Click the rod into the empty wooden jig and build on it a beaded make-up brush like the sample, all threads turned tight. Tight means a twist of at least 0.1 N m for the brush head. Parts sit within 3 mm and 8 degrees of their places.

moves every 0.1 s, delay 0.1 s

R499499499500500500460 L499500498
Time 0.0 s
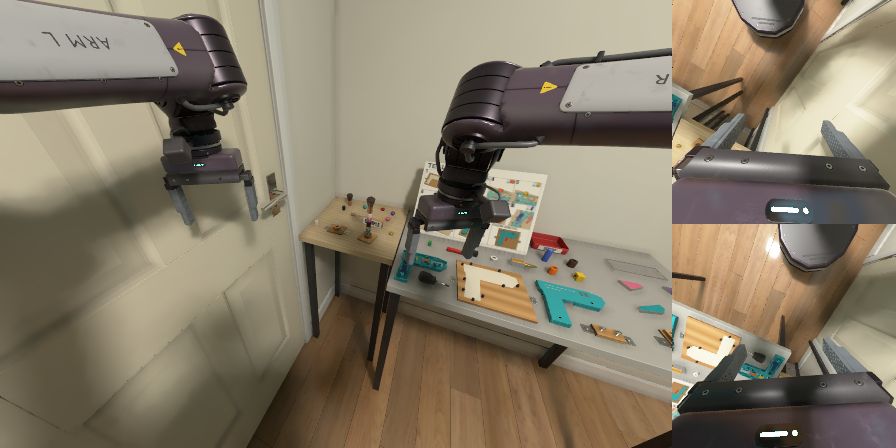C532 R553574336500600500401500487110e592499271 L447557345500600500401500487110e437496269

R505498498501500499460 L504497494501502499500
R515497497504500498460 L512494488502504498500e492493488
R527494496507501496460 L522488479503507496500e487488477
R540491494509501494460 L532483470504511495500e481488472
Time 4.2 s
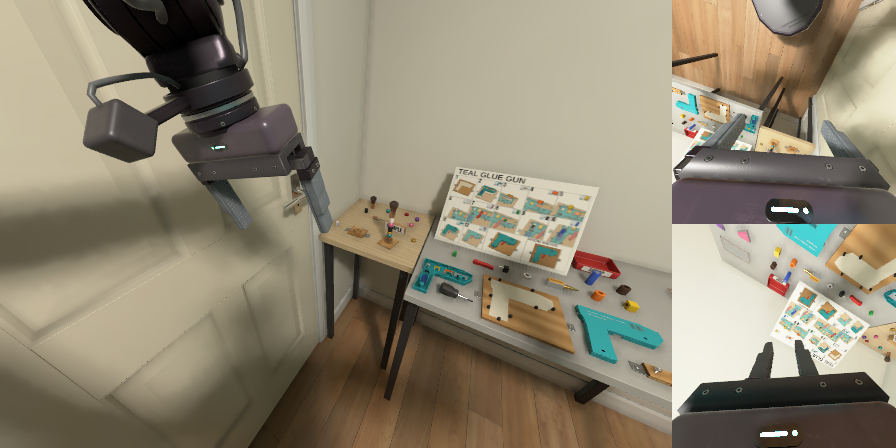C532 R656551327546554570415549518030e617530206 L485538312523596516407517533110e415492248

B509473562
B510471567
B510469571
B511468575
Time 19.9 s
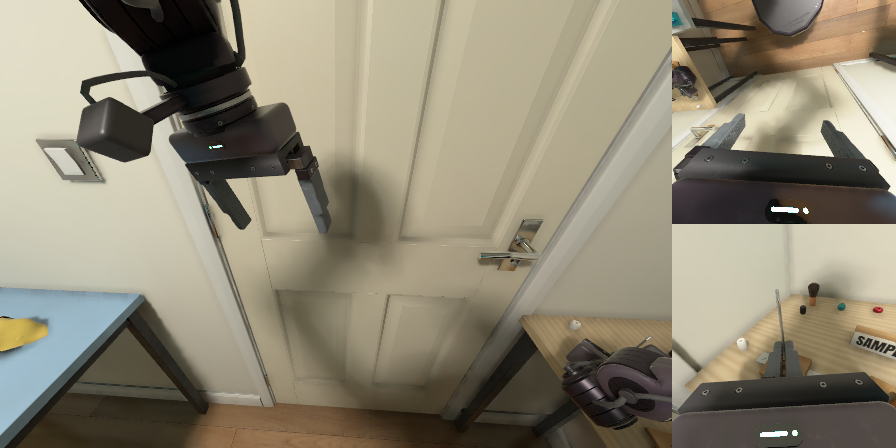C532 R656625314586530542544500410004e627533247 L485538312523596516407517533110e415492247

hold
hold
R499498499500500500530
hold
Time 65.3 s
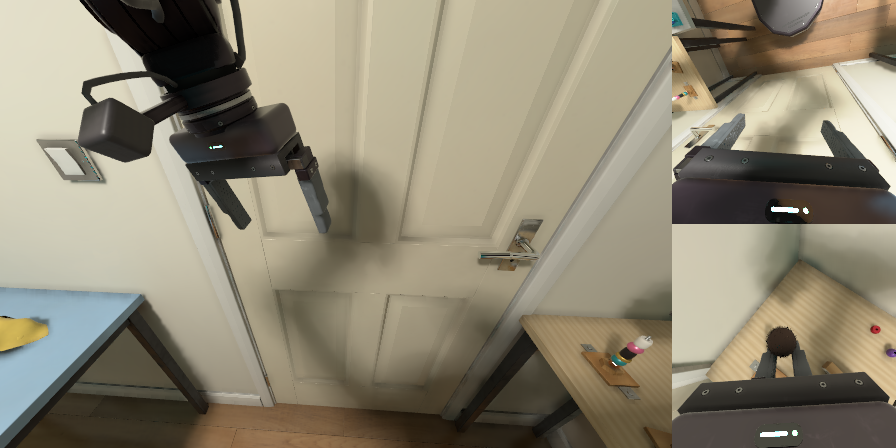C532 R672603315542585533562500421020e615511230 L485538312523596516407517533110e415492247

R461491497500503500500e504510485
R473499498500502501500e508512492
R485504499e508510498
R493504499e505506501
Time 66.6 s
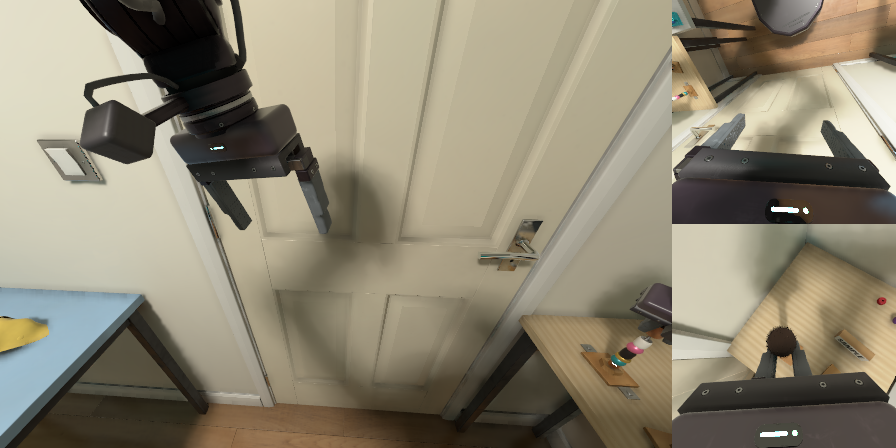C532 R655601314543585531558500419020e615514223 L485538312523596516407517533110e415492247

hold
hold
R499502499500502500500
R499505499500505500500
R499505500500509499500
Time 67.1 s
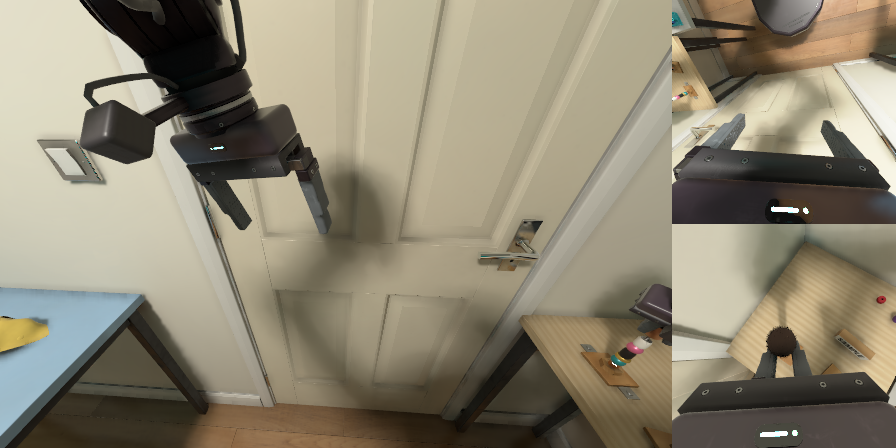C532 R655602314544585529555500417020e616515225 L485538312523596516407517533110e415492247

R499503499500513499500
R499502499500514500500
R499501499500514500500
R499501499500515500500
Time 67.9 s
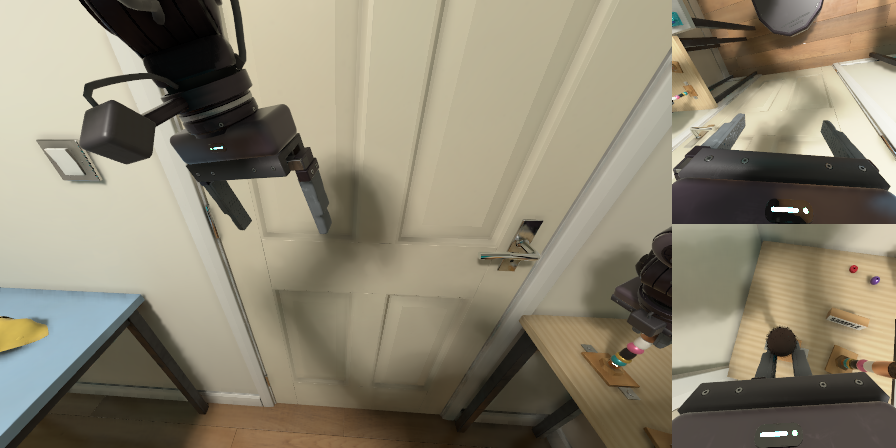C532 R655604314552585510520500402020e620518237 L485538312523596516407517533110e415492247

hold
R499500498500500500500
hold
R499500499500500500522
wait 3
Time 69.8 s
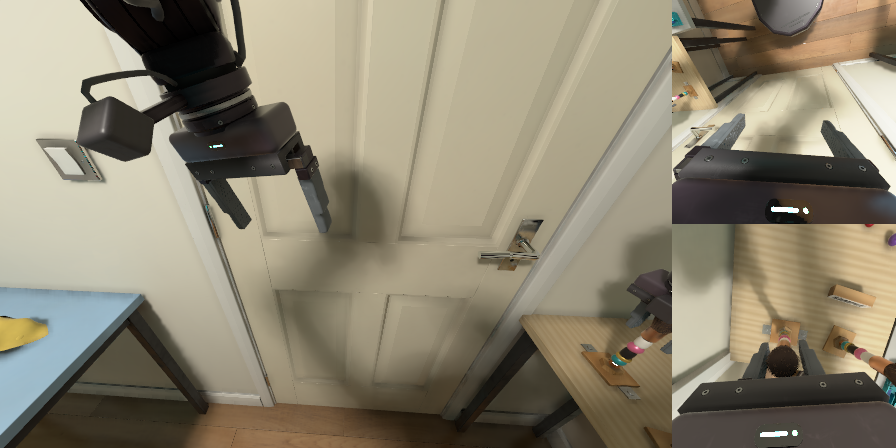C532 R655605314515599503517500401042e621519243 L485538312523596516407517533110e415492247

R499500499498496510500
R499500498499477505500
R499499498500457501500
R499498499500447500500
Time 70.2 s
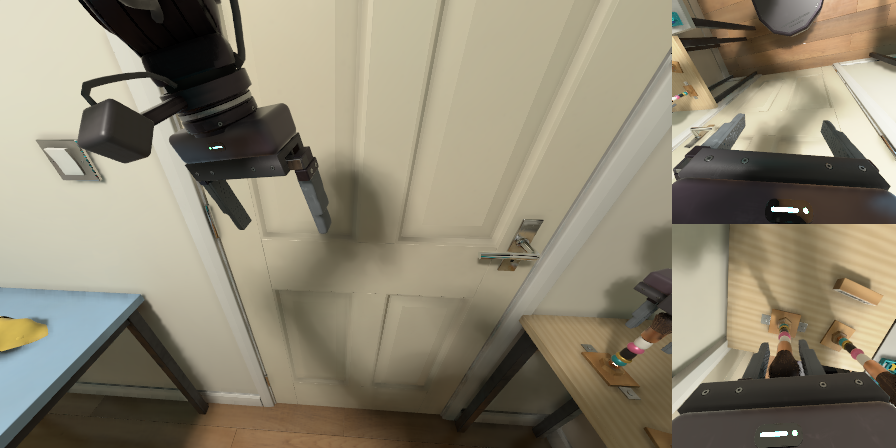C532 R655606314500600500532500405042e620518249 L485538312523596516407517533110e414492247

R499499499500445500500
R499499499500446500500
R500499498500446500500
R500499499500446500500
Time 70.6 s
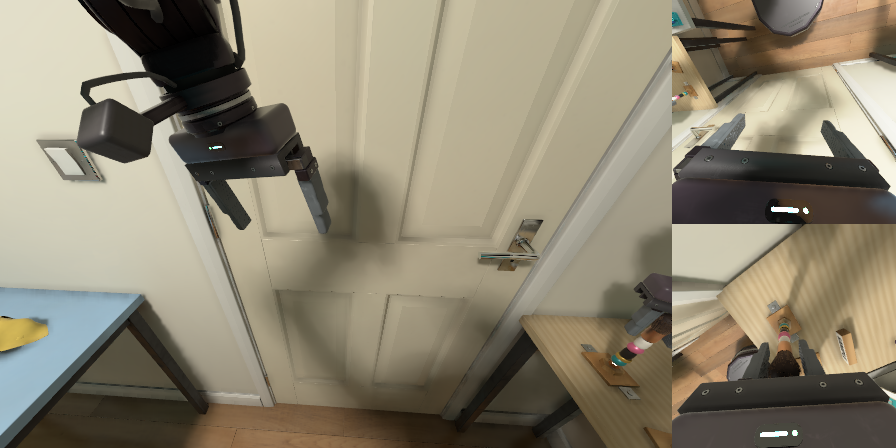C532 R655606314500600500595500468042e614511252 L485538312523596516407517533110e415492247

R499499499501446500500
R499499499501446500500
R499498499500446500500
R499499498500446500500e493495507
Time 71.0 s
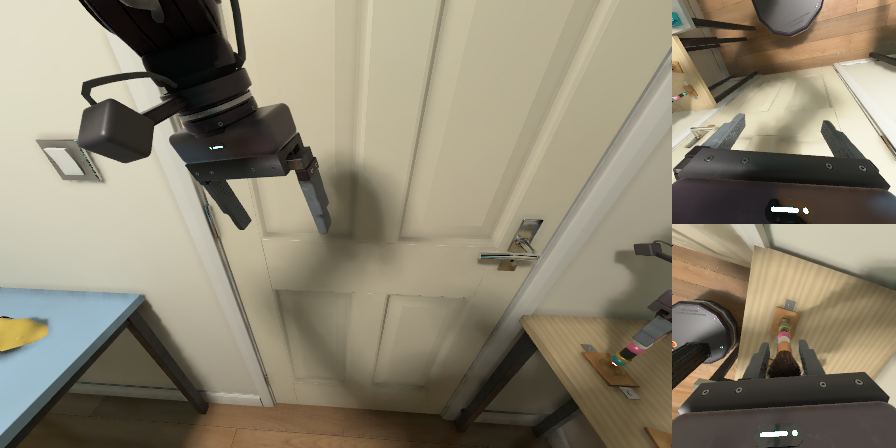C532 R655606314500600500587500549042e608505256 L485538312523596516407517533110e415492247

R499499498500449500500e497498503
R499499499501469500500
R499499499500489500500
hold
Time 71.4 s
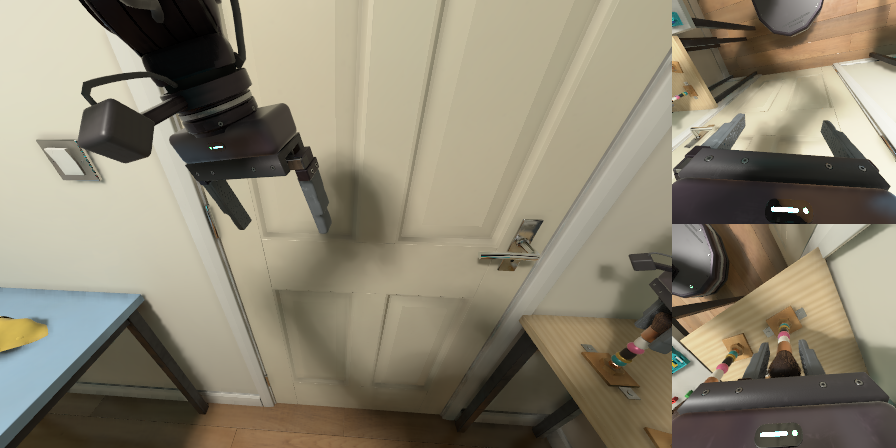C532 R655606314500600500545500589042e607504257 L485538312523596516407517533110e415492247

hold
R500499499501501500484
hold
hold
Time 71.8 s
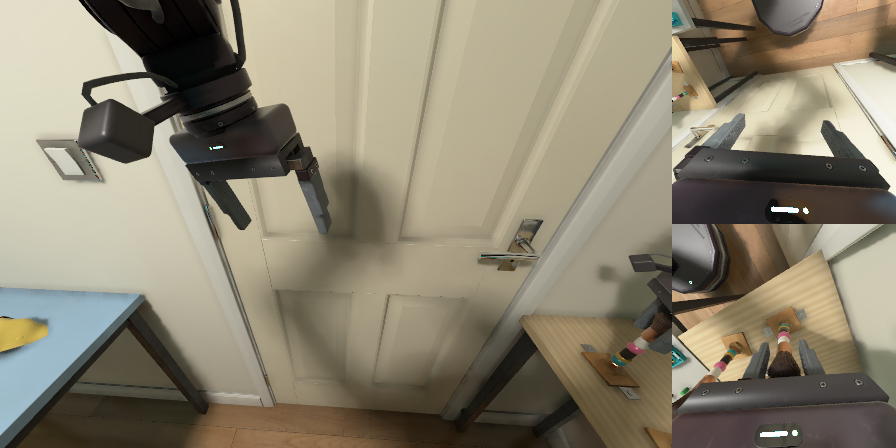C532 R655606314500600500545500589042e607504257 L485538312523596516407517533110e415492247

hold
hold
hold
R499498499500504499495
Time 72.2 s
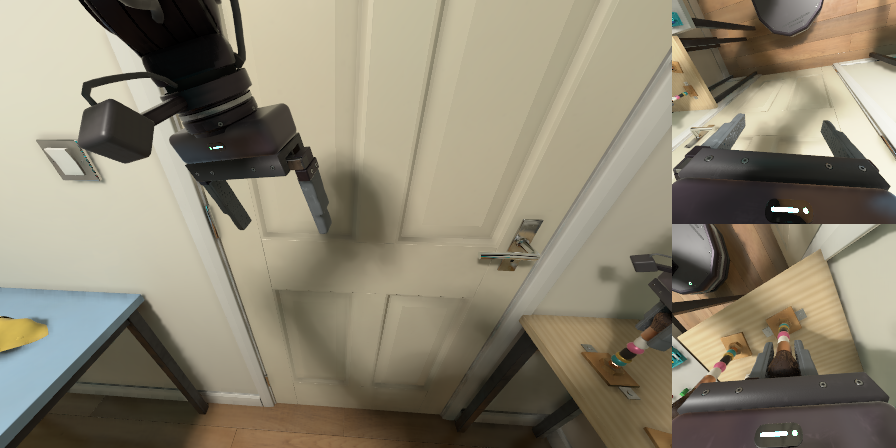C532 R655606314500600500545500589030e607504256 L485538312523596516407517533110e415492247

R499498499500522500500
R499498499500541500500
R499498499500549500500
R499498499500550500500
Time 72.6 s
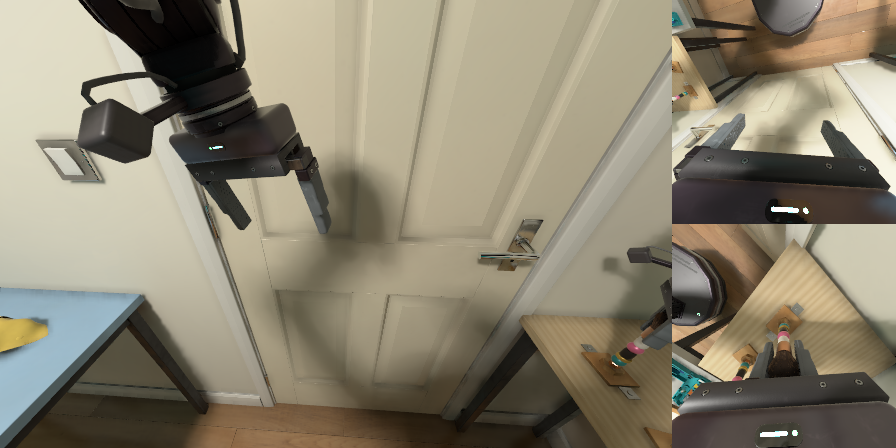C532 R655606314500600500578500563030e609506255 L485538312523596516407517533110e414492247

R499498499500550500500
R499498499500551500500
R499498499500551500500
R499498499500551500500
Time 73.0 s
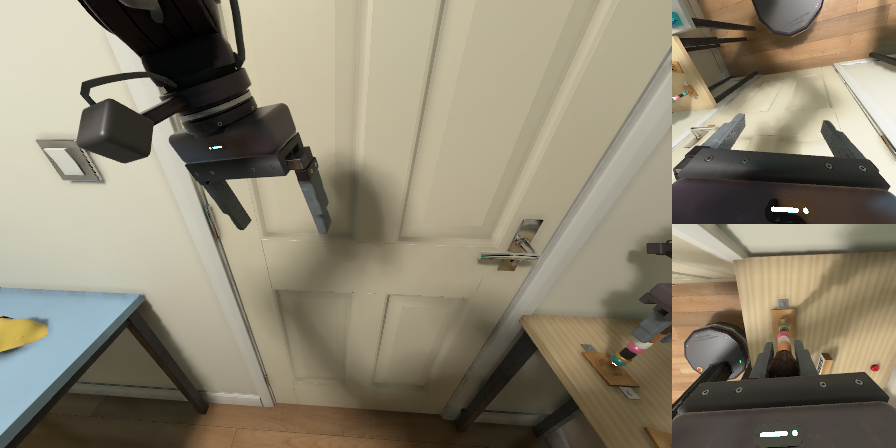C532 R655606314500600500598500480030e616512251 L485538312523596516407517533110e414492247

R499498499500550500500
R499498499500550500500
R499498499500551500500e507511498
R499498499500551500500e503505500
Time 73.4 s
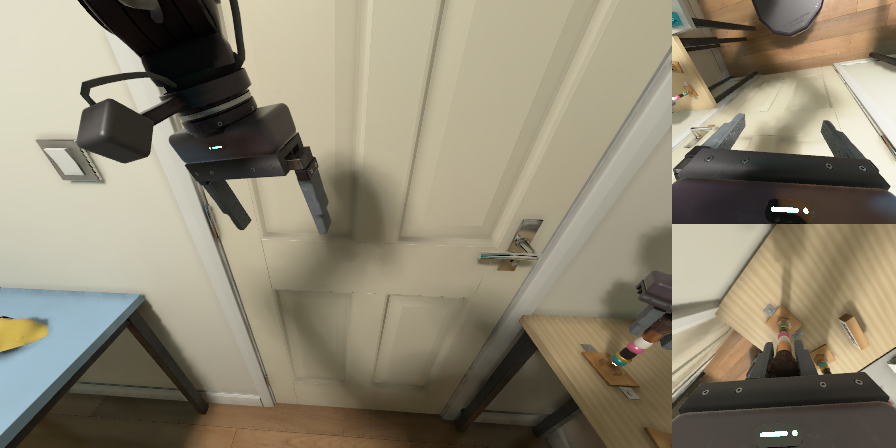C532 R655606314500600500564500423030e619517249 L485538312523596516407517533110e414492247

R499498499500551500500e500501502
R499498499500551500500e499500502
R499498499500551500500e500500502
R499498499500551500500e500500502
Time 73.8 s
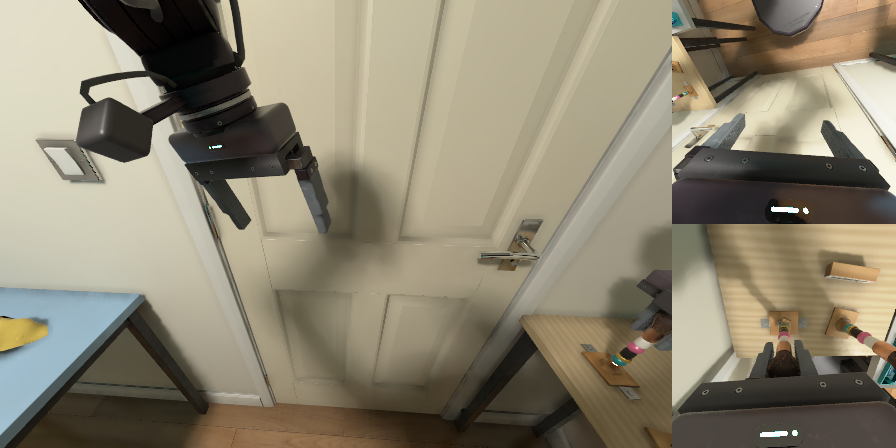C532 R655606314500600500481500402030e620518249 L485538312523596516407517533110e414492247

R499498499500551500500e500500502
R499498498500551500500e500501502
R499498498500551500500e499500502
R499498498500551500500e499500502
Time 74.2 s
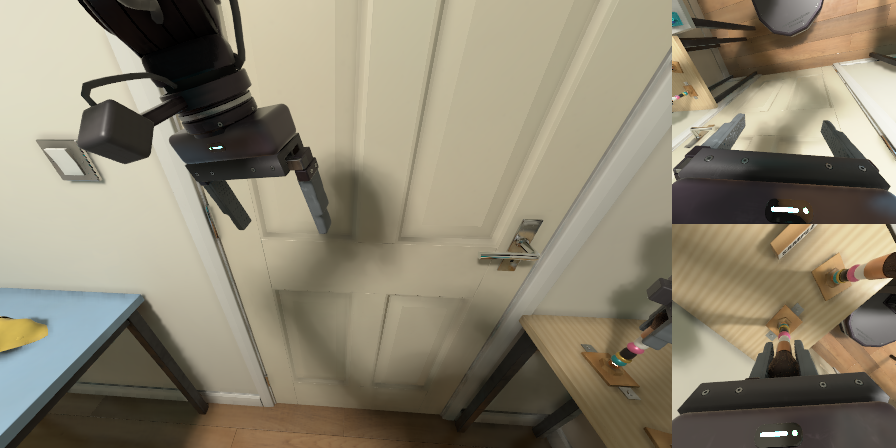C532 R655606314500600500423500436030e620518249 L485538312523596516407517533110e414492247

R499498499500551500500e500500503
R499498499500551500500e500500503
R499498498500551500500e500500502
R499498498500551500500e500501502
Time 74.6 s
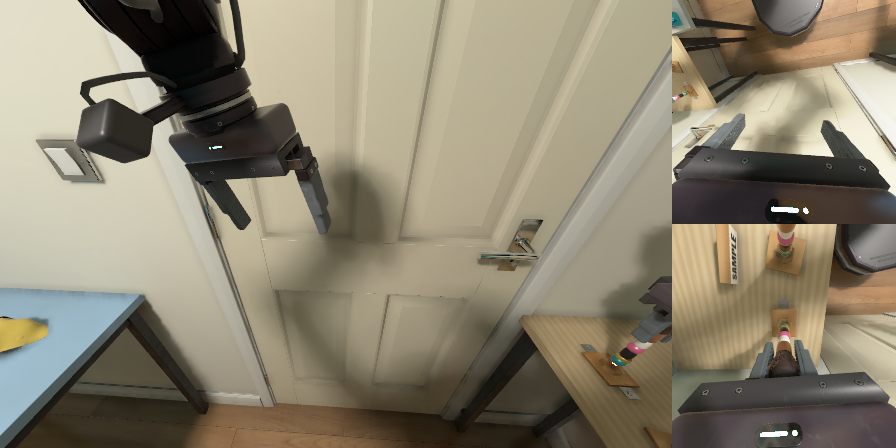C532 R655606314500600500402500518030e620518249 L485538312523596516407517533110e414492247

R499498499500551500500e500501502
R499498499500551500500e500500502
R499498498500551500500e501502501
R499498498500547500500
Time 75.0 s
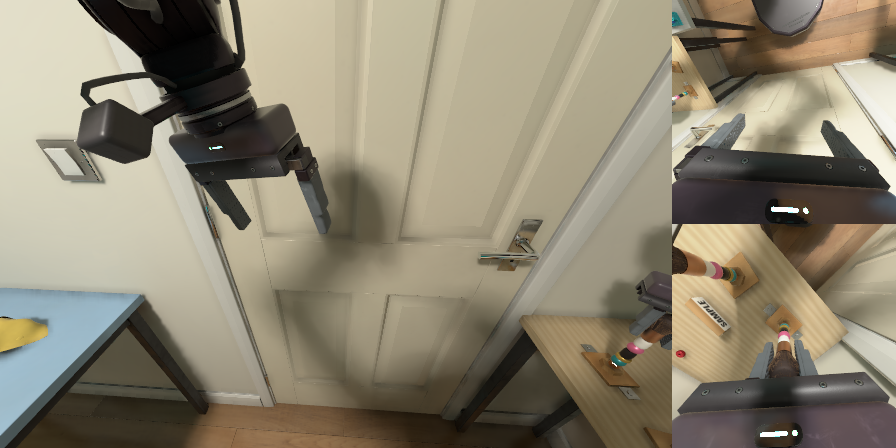C532 R655606314500600500435500576030e620518249 L485538312523596516407517533110e414492247

R499498499500529500500
hold
hold
hold
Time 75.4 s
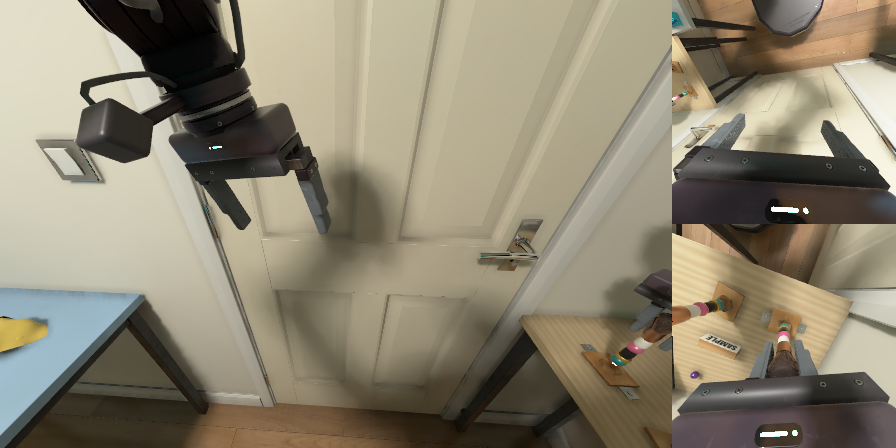C532 R655606314500600500466500594030e621520248 L485538312523596516407517533110e414492247

hold
hold
R498497498
hold
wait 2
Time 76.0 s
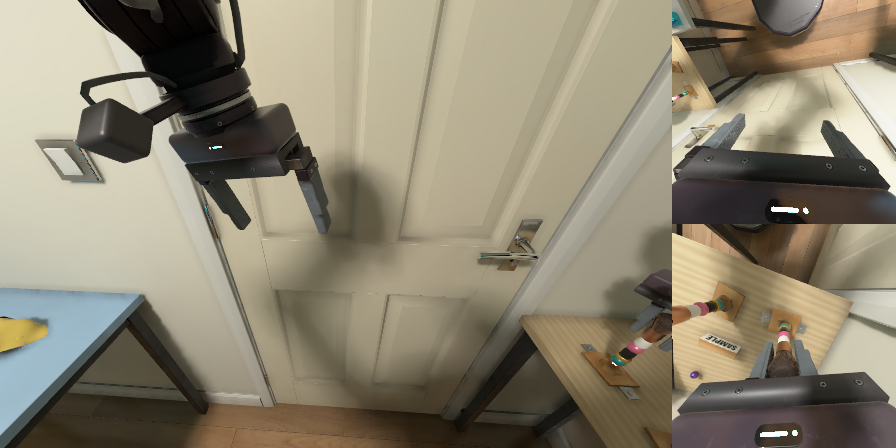C532 R655606314500600500465500594030e621520248 L485538312523596516407517533110e414492247

R498497498500501500510
hold
hold
hold
hold
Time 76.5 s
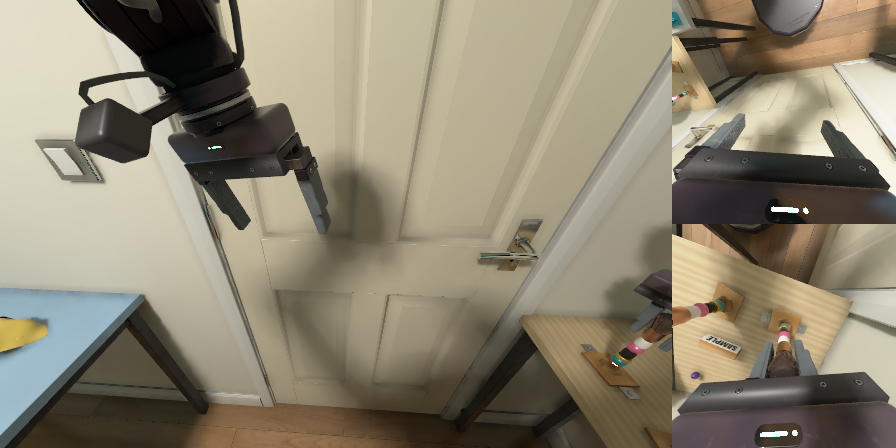C532 R655606314500600500466500594030e621520248 L485538311523596516407517533110e414492247

hold
R500499499500496500500
R500500499500477500500
R499500499500457499500e492488505
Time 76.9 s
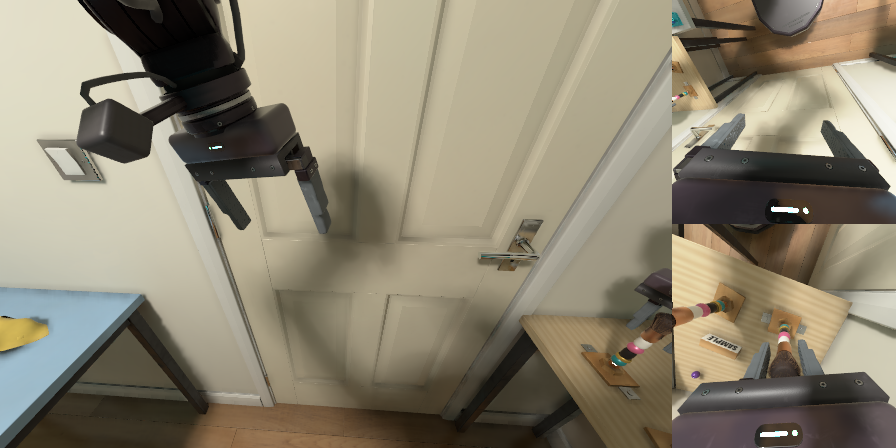C532 R655605314500600500464500593040e621520248 L485538312523596516407517533110e415492247

R499499499500449499500
R499498499500447500500
R499499498500447501500
R499499499500447500500e488486508
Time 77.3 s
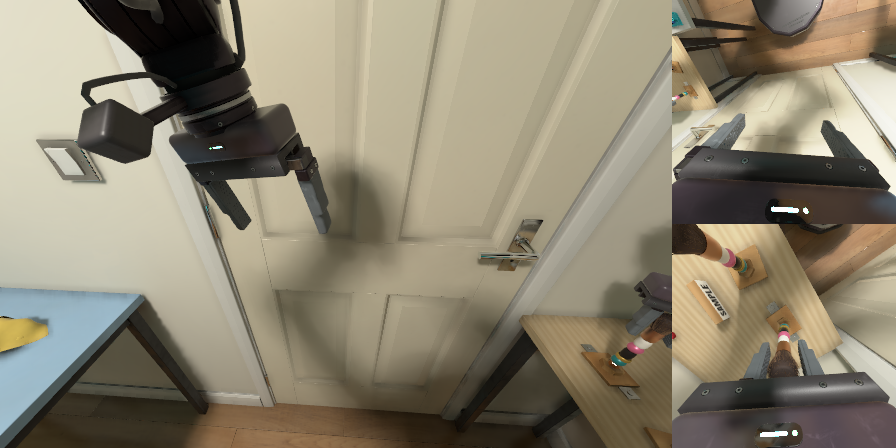C532 R655605314500600500407500537040e616513251 L485538312523596516407517533110e415492247

R499499499501447500500
R499498499500447500500
R499499498500447500500
R499499499500447500500e486488510
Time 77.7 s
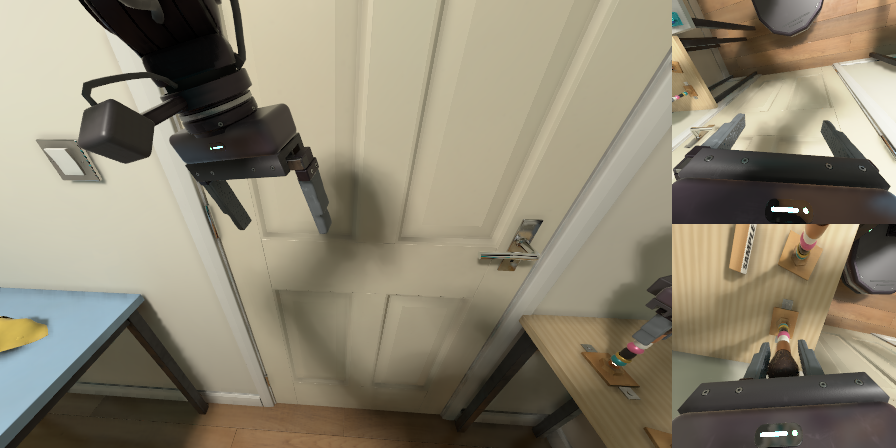C532 R655605314500600500410500457040e611507254 L485538312523596516407517533110e414492247

R500498499501448500500e490492508
R499498499500447500500e496498504
R499499499500447500500e500501501
R499499499501447500500e500500502
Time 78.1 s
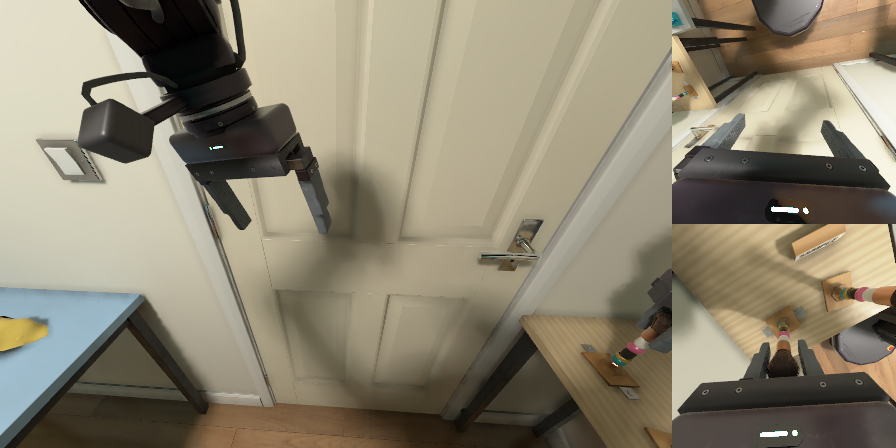C532 R655605314500600500459500409040e608505256 L485538312523596516407517533110e415492247

R499499499501447500500e500500501
R499499499500447499500e501501501
R499499499500447499500e501501502
R499499499500447500500e500501502
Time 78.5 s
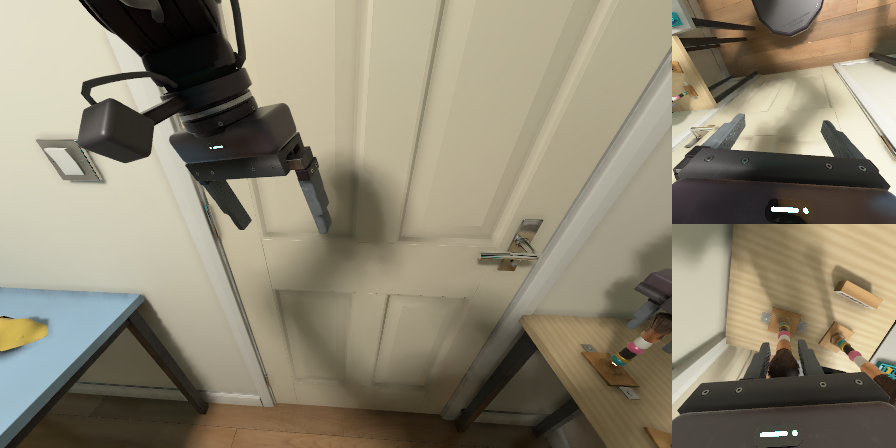C532 R655605314500600500538500408040e608505256 L485538312523596516407517533110e415492247

R500499498500447500500e500502502
R500498498500447500500e500501502
R499498499500447500500e501501502
R499499499500447500500e500500503
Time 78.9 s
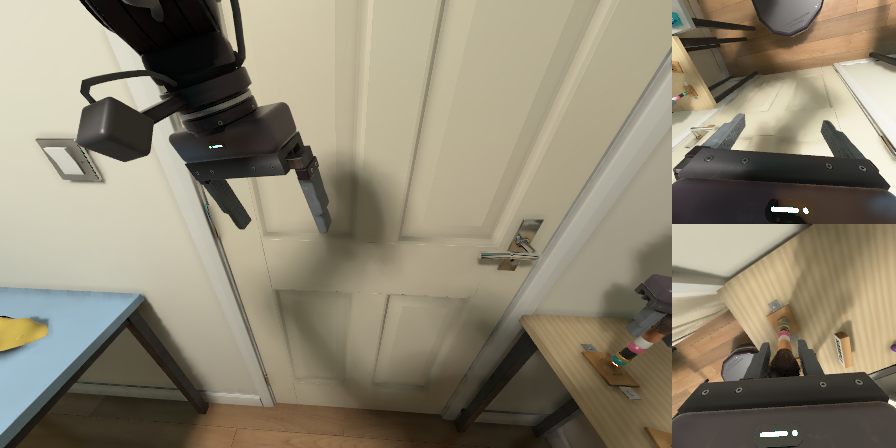C532 R655605314500600500597500474040e608505256 L485538312523596516407517533110e415492247

R499499499500447500500e500500503
R499499499500447500500e501501502
R499499499500447500500e500501502
R499499499500447500500e499501502
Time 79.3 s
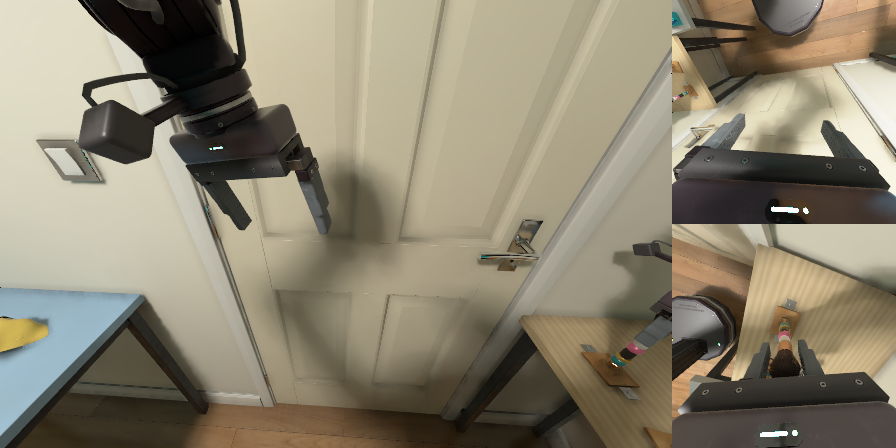C532 R655606314500600500590500543040e608505256 L485538312523596516407517533110e414492247

R499499499500447500500
R499499499500451500500
R499498499500470500500
R499499499500490500500
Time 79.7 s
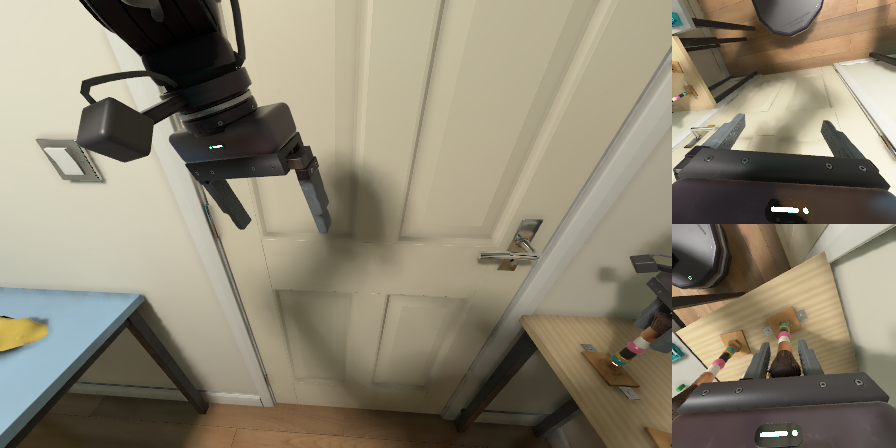C532 R655605314500600500533500594040e605503258 L485538312523596516407517533110e415492247

hold
R500499498
hold
hold
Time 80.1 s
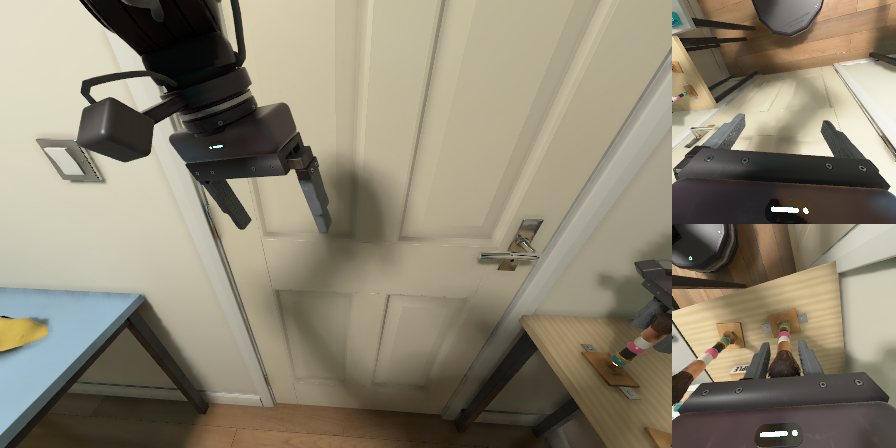C532 R655605314500600500524500597040e604502258 L485538312523596516407517533110e415492247

R499499499501500500487
R499499499
R499499499500500500500
hold
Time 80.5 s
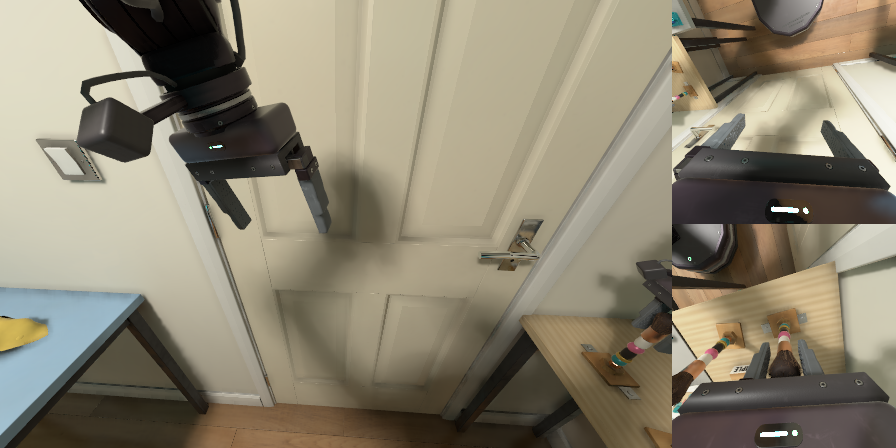C532 R655605314500600500524500597040e605502258 L485538312523596516407517533110e415492247

hold
R499499498500500500494
R499499498500512500500
R499499498500533500500
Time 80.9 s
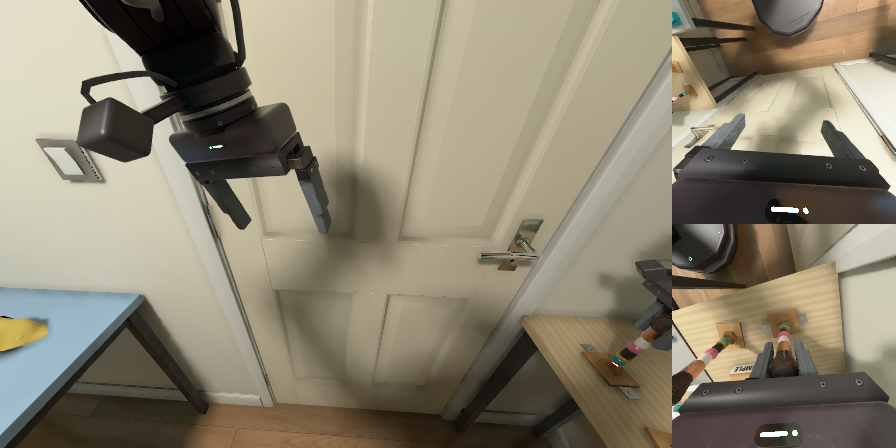C532 R655605314500600500526500596030e605502258 L485538312523596516407517533110e415492247

R499499498500547500500e515511491
R499499498500552500500
R499499498500553500500
R499498498500552500500
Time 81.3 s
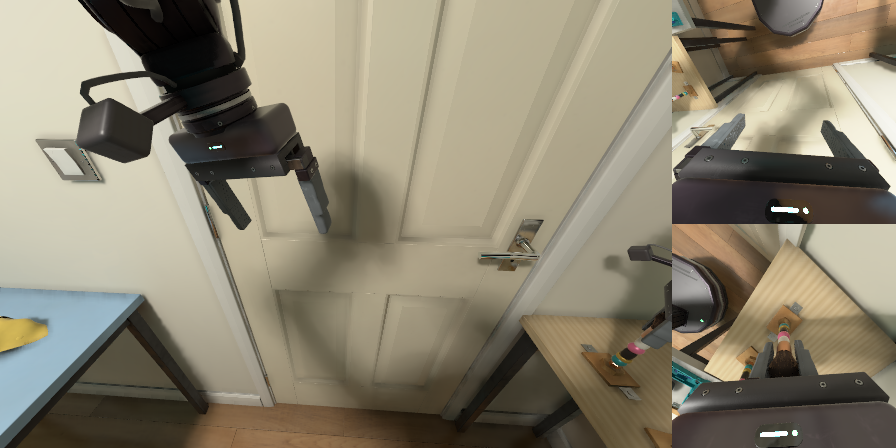C532 R655605314500600500583500556030e610506254 L485538311523596516407517533110e414492247

R499498498501552500500
R498498498501552500500
R498498498500552500500
R498498498500552500500
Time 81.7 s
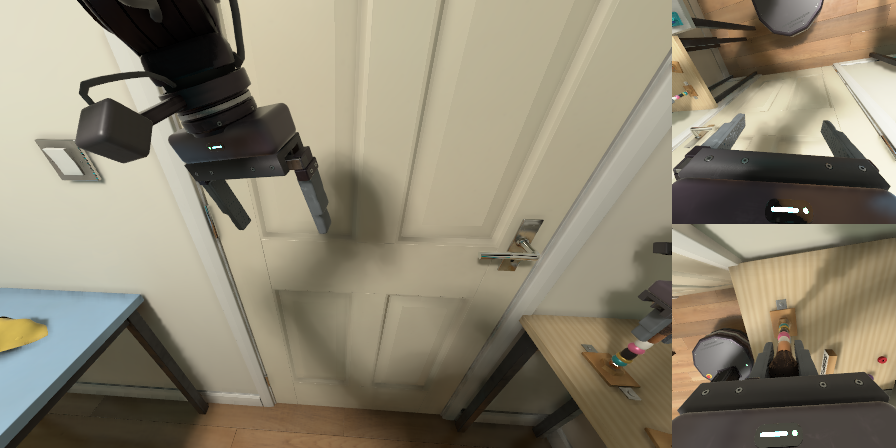C532 R655605314500600500595500470030e616513250 L485538311523596516407517533110e414492247

R498498498500553499500
R498498498500552499500
R498498498501552500500e505508500
R498498498500552500500e500501502
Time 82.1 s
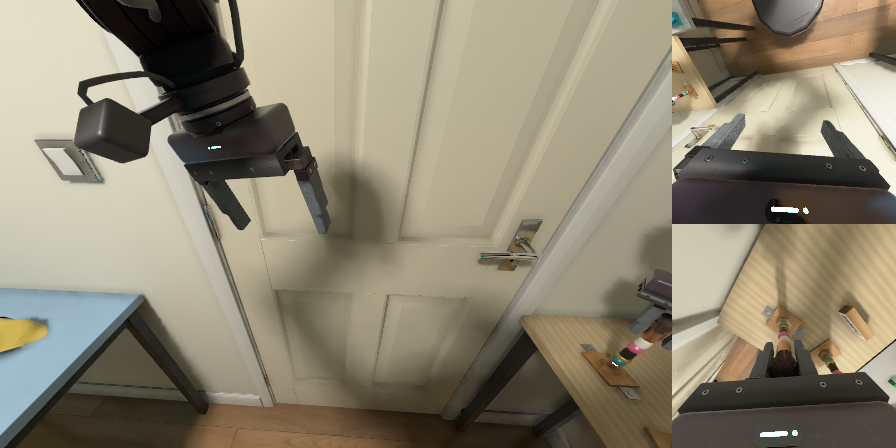C532 R655605314499600500544500410030e619518248 L485538311523596516407517533110e414492247

R498498498500552499500e499499503
R498498498500553499500e501501501
R498498498500552499500e500501503
R498498498500552500500e499499503
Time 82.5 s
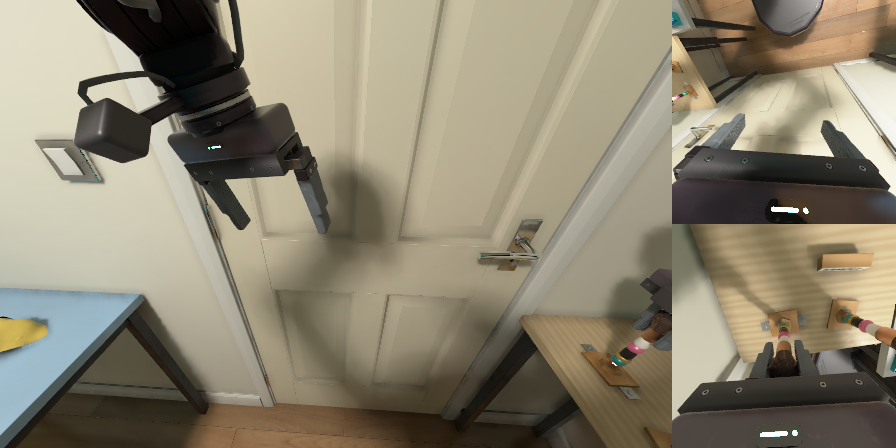C532 R655606314500600500475500403030e620518248 L485538311523596516407517533110e414492247

R498498498500552500500e499499503
R498498499500552500500e499499504
R498498499500553500500e500501503
R498498499500553500500e501502503
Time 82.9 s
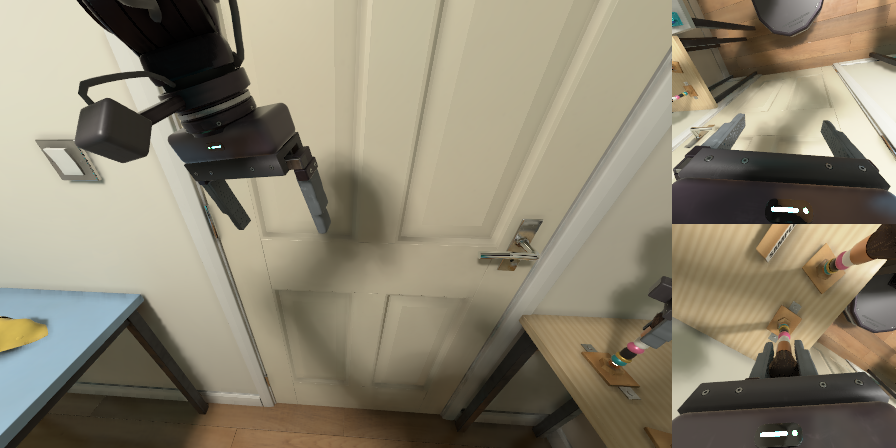C532 R655605314500600500413500450030e619518248 L485538311523596516407517533110e414492247

R498498499500552500500e499500503
R498498499500552500500e500500503
R498498499500552500500e501501502
R499498499501552500500e500500502
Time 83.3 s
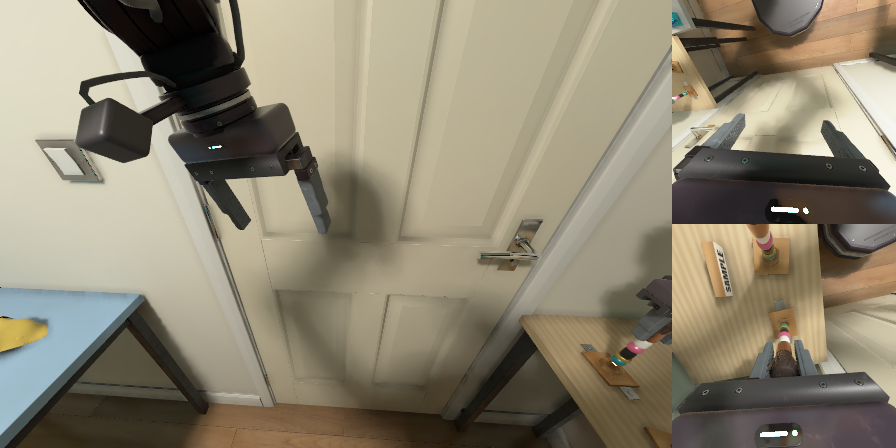C532 R655606314500600500407500537030e620518249 L485538312523596516407517533110e414492247

R499498499501552500500e498498503
R499498499500553500500
R499498499500541500500e504506500
R499498499500519500500
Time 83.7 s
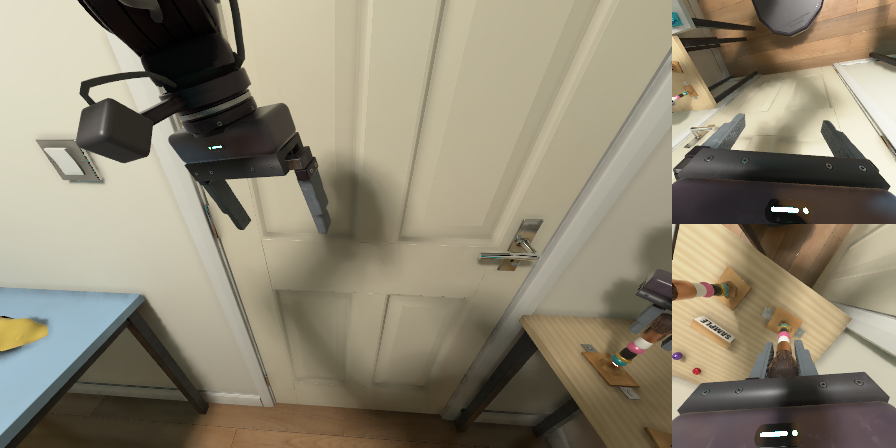C532 R655606314500600500456500590030e620519248 L485538312523596516407517533110e414492247

hold
hold
hold
R499498498500500499510
hold
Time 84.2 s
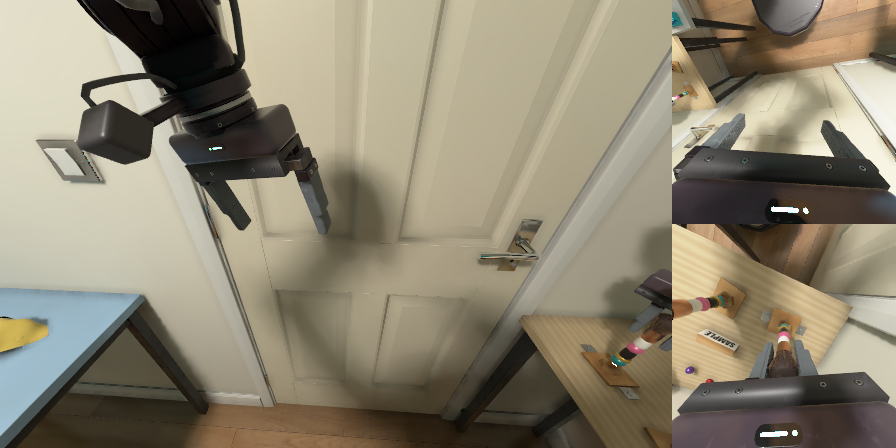C532 R655606314500600500459500591030e620519248 L485538312523596516407517533110e414492247

hold
R499498499500500500500
R499499499500488500500
R499500499500467500500
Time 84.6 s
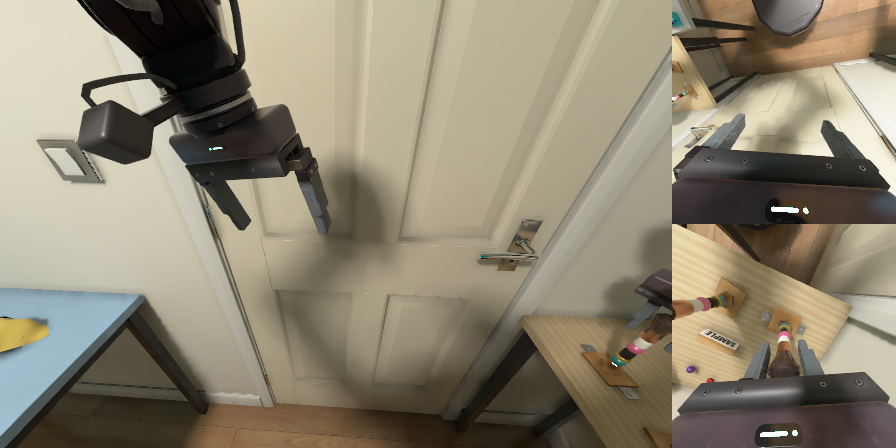C532 R655605314500600500457500590040e620519249 L485538312523596516407517533110e414492247

R499499498500452500500
R499498498500448500500e489486507
R499499498500448500500
R499499499500447500500
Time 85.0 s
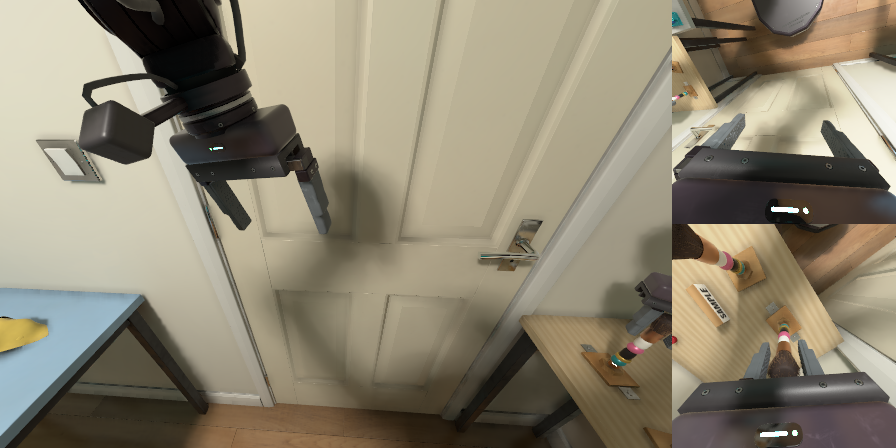C532 R655605314500600500409500541040e616513251 L485538312523596516407517533110e414492247

R499499499500447500500
R499499499500448500500e487487509
R499499499501448500500
R499498499500448500500
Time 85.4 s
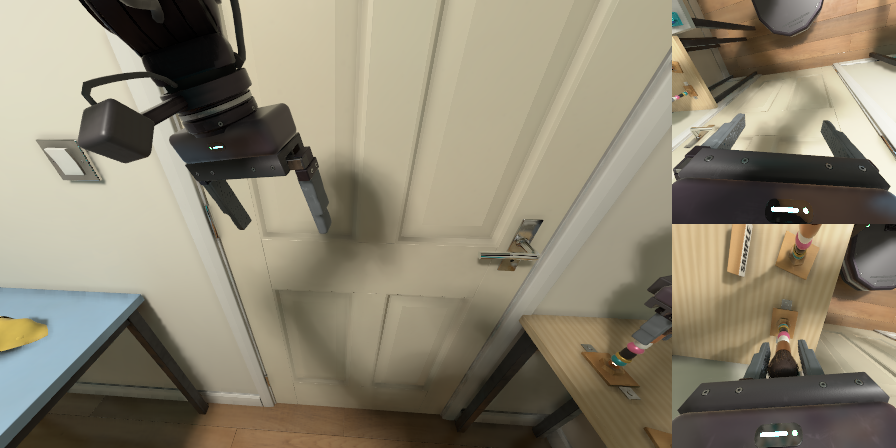C532 R655605314500600500404500472040e612509253 L485538312523596516407517533110e414492247

R500498499500447500500
R499499499500447500500e495496505
R499499498501448500500e501501500
R499499499501448500500e500501500
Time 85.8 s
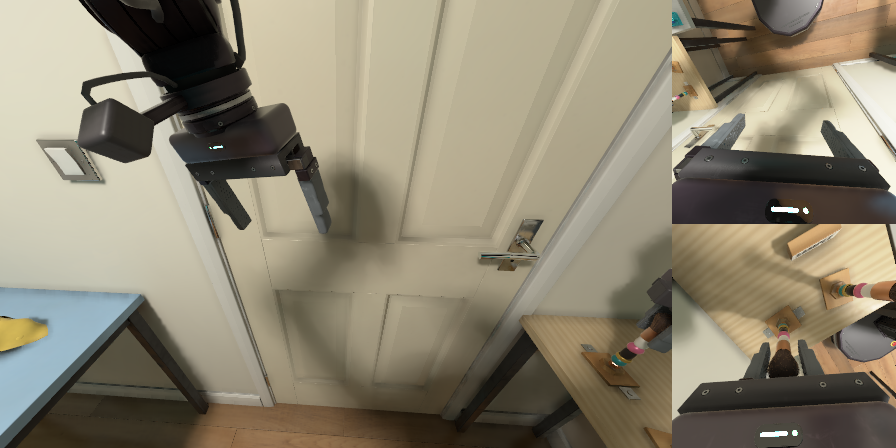C532 R655605314500600499455499411040e608505256 L485538312523596516407517533110e415492247

R499499499500448500500e500501502
R499498499500448499500e501501502
R499499499500448499500e501501501
R499499499500447500500e501501502
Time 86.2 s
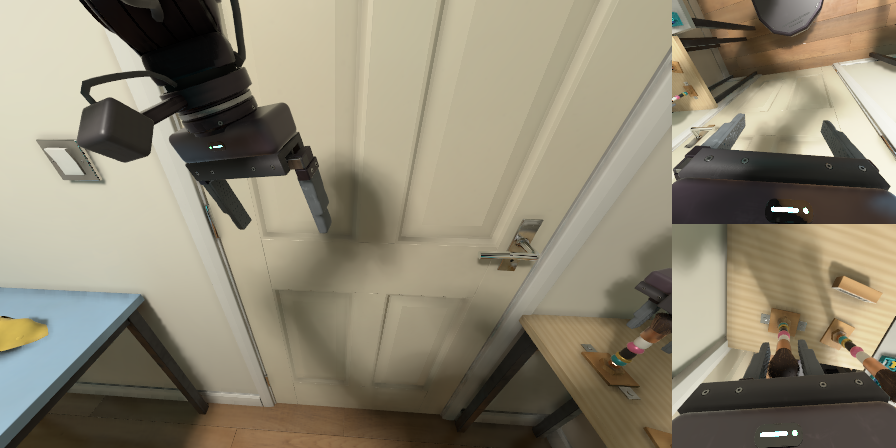C532 R655605314500600500532500405040e608505256 L485538312523596516407517533110e415492247

R500499499500447500500e501502502
R500499499500448500500e500501502
R499499499500448500500e500501502
R499498499500447500500e499500503
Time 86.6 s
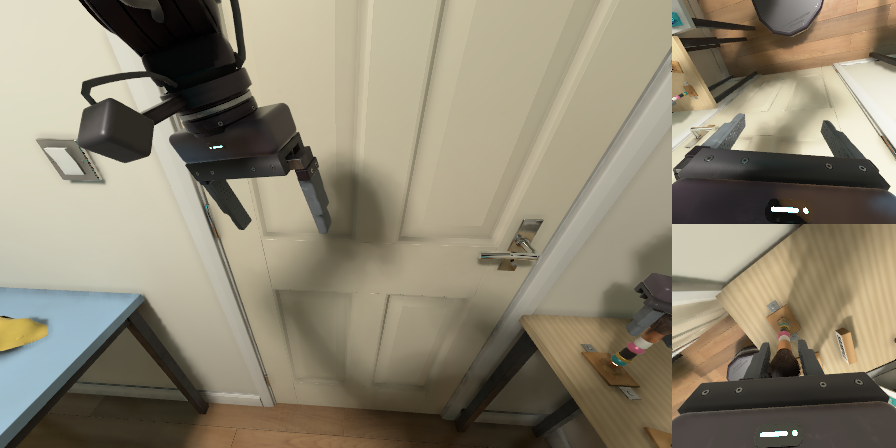C532 R655605314500600500591500458040e608505256 L485538312523596516407517533110e415492247

R499499499500447500500e500500502
R499499498500447500500e500501502
R499499498500448500500e500501502
R499499499500448500500e501501502
